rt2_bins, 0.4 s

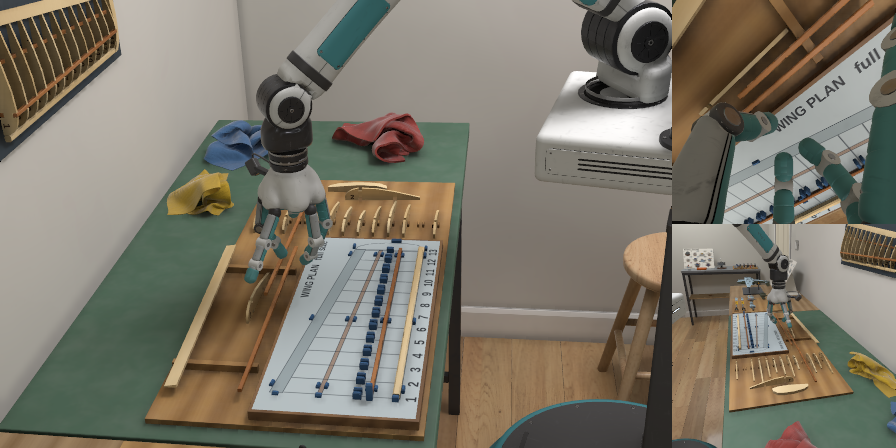R 506 384 92, 0 0 -100, -99 -13 0, 29, tips 0 -22 146, 110 -36 131, 13 18 147, -13 18 146, -113 -37 129. Base. Camera -86 1622 840, 34 -82 -46, -93 -36 -5

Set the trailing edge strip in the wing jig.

0 198 144 127 128 128 144 209 128 128 128 128 128 128 128 128 128 128 128 128 128 128 128 128 128 128
